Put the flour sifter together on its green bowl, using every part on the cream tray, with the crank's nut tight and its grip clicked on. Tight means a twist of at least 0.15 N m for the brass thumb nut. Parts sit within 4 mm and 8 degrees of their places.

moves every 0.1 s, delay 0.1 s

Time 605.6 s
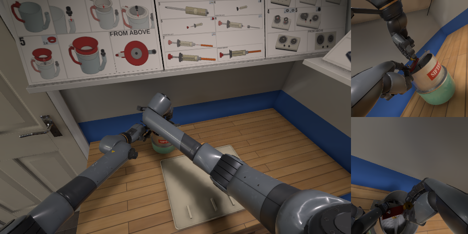C541 R485643400499600499530501596017t516531623i525564624m506564624r487541558e538602302 L464656387522589541460546421000t535423594i530390620m506460565r487463560e422601263

R500502497500528498500i500502500m500502500
R501502497500505498500t501499500i500503500m500502500
R502501498500480500500t501498500i500503500m500502500
R502501499501461500500t500497500i500503500m500503500e531514500
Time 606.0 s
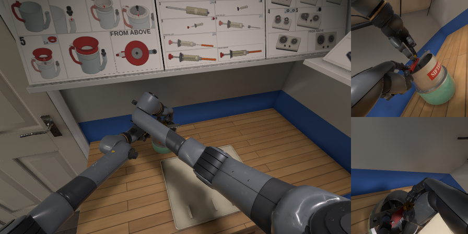C541 R485643400500600500554500584021t516529623i525567624m506566624r487541560e527595304 L464656387522589541460546421000t535423594i530390620m506460565r487463560e423601263

R502501499501452500500i500501500m500502500
R502501499500449500500t500498500m500502500r500500501
R501500499501449500500t500498500r500499504 Li499514505
R501500500501450501500t501502501i500500501m500498501r500499507
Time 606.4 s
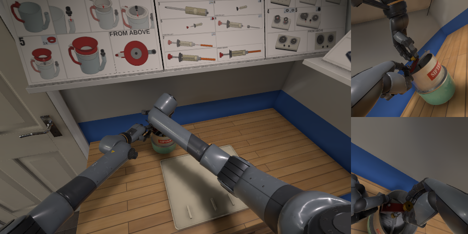C541 R485644400501600500486500599026t516526623i525568624m506569624r487541560e544603302 L464656387522589541460546421000t535423594i530390620m506460565r487463560e422601263

R501500500500449501500t501504501i500498501m500496501
R501500500500450501500i500497500m500495500 Li499513504
R502499500500452501500t500504500i500495500m500495500
R501499499500455501500t500503499i500499500m500498499 Li499512504
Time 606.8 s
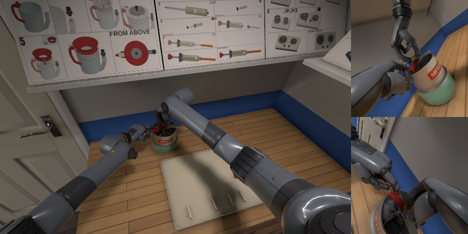C541 R486644400501600500421501562020t517529624i525567625m506565625r487540567e553598306 L464656387522589541460546421000t535423594i530390621m506460565r487463560e422601263

R500498498500469502500t500508497i500497499m500496498r500501498
R500498497500487502500t501514496i500494498m500495497r500500497e480476513 Li499512503
R501499497t501515496i499493498m500493498 Li499512503
Rm500494498r500500497 L503508494
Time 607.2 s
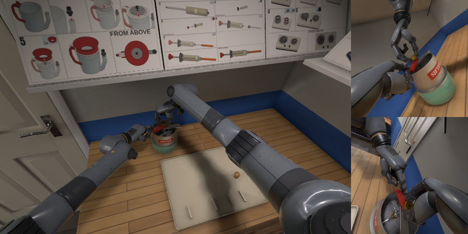C541 R486644400500600500404500529017t517531623i525565624m506564624r487540565e550589313 L464656387522589541460546421000t535423594i530389621m506460565r487463560e422601262

Ri499493498m500493497r500500497 Li499514504
R500501497499511500500r500500497e489503498
R500501498499530499500m500493497r500500497
R500501499500544499500e499524484
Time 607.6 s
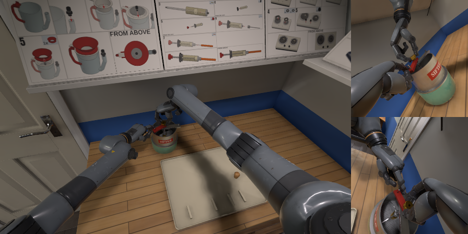C541 R486644400500600499409500542016t517532623i525565624m506564624r487540561e550591312 L464656387522589541460546421000t535423594i530390620m506460565r487463560e422601263

R501500500500549500500r500500497
R499501499500550501500
R498502500500550500500
R498502500500550499500t502513496r500501499
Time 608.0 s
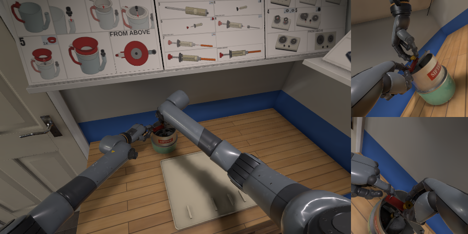C541 R486643400499600499461501592016t517532623i525565624m506564624r487540558e551602303 L464656387522589541460546421000t535423594i530390621m506460565r487463560e422601263

R499502500500550499500
R499502499500550499500t501507498i500496499m500496499e454478510
R499502498499550499500t500501500i500499500m500499500r500499500
R501501498499541499500t500499500i500501500m500501500e452462514
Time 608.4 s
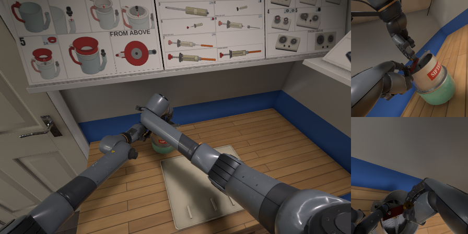C541 R485644400499600500535501594017t516531623i525565624m506564624r487541558e537601302 L464656387522589541460546421000t535423594i530390620m506460565r487463560e422601263

R500501497500522499500t500499500i500502500m500502500
R502501499500498499500t501499500i500503500m500502500
R502501499500473500500t501498500i500503500m500503500e521506503
R503501499501456500500t501494500i500504500m500504500r500500503
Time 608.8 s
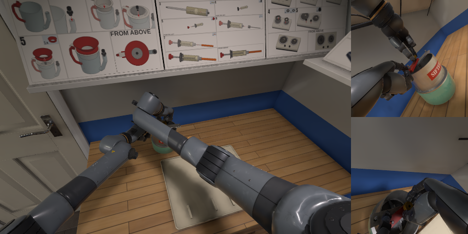C541 R485643400500600500552500586022t516529624i525567624m506566625r487540558e529595305 L464656387522589541460546421000t535423594i530390620m506460565r487463560e423601263

R503501499501450500500t500495500i500502500r500500505 Li499514504
R501500499500450500500r500499506
R500500499501450500500r500500505
R501500500501449501500t500506500i500497500m500495500r500501505
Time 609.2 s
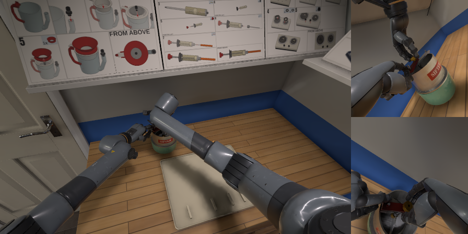C541 R485643400501600500480501598030t517524624i526570624m506570625r487539563e547602304 L464656387522589541460546421000t535423594i530390621m506460565r487463560e422601263

R502501500500449501500i500496500r500501503
R502500500500451501500m500495500
R502500499500453501500t500504500i500496500m500495500
R501499498500458501500t500502499i500499500m500499499
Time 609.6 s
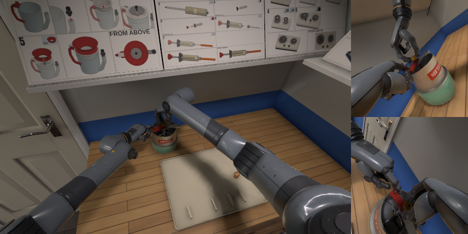C541 R486644400501600500419501558020t517529624i525567624m506565625r487540567e555596308 L464656387522589541460546421000t535423594i530390621m506460565r487463560e422601263

R500498497500474502500t501507498i500497499m500497498r500500498
R499499497500495501500t501513496i500494498m500495497r500500497
R500500498499519500500t501515495i500494498m500494498e490510494
R501500499499538500500i500494499r500500497
